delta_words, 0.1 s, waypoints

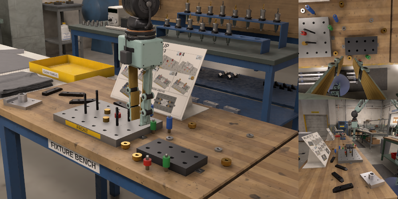R -25 439 1161, 0 100 1, 60 1 -80, 42. Camera 1436, 0 32 95, 100 -1 0

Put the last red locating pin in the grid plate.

R right 20 down 40 near 70 cw 2
